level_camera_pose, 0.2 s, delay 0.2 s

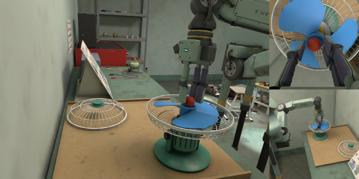R 162 180 494, -6 99 -13, 86 11 49, 41. Base. Camera 380, 2 33 95, 100 -5 0
R541545374494599487586511549041 B500500500

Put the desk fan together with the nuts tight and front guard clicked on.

R541545373499600497522503597041
